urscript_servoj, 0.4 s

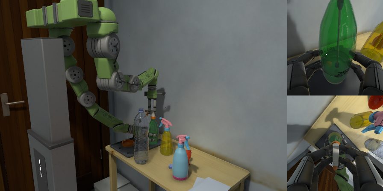R joints -18 15 50 35 43 -124 -160, 573 -38 242, 0 -1 -100, -75 -66 1, 9, tips 19 -10 146, 18 15 146, -18 13 145, -18 -12 145. L joints -15 15 -3 38 139 -37 -43, 579 -41 64, 73 -61 -29, -64 -77 0, 66, tips 18 43 146, 18 -39 142, -18 -40 140, -18 44 146. Torso joints 836. Base. Camera -505 -1035 681, 69 69 -22, 71 -71 -1
servoj([-0.3197, 0.2599, 0.8671, 0.6107, 0.7458, -2.1661, -2.7885]) # right
rq_move(237) # right
set_thumb([0.019, -0.010, 0.146]) # right
set_index([0.018, 0.015, 0.146]) # right
set_middle([-0.018, 0.013, 0.145]) # right
set_ring([-0.018, -0.012, 0.145]) # right
servoj([-0.2644, 0.2634, -0.0585, 0.6677, 2.4290, -0.6384, -0.7463]) # left
rq_move(121) # left
set_thumb([0.018, 0.043, 0.146]) # left
set_index([0.018, -0.039, 0.142]) # left
set_middle([-0.018, -0.040, 0.140]) # left
set_ring([-0.018, 0.044, 0.146]) # left
set_torso([0.836])
set_base([0.000, 0.000, 0.0000])

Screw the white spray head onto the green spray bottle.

servoj([-0.3216, 0.2595, 0.8527, 0.6147, 0.7348, -2.1482, -2.7977]) # right
rq_move(255) # right
set_thumb([0.018, 0.017, 0.129]) # right
set_index([0.017, -0.023, 0.123]) # right
set_middle([-0.018, -0.022, 0.123]) # right
set_ring([-0.018, 0.023, 0.123]) # right
servoj([-0.2646, 0.2622, -0.0579, 0.6694, 2.4286, -0.6371, -0.7485]) # left
rq_move(150) # left
set_thumb([0.018, 0.019, 0.142]) # left
set_index([0.018, -0.008, 0.131]) # left
set_middle([-0.018, -0.007, 0.129]) # left
set_ring([-0.018, 0.006, 0.136]) # left
set_base([0.000, 0.000, 0.0001])
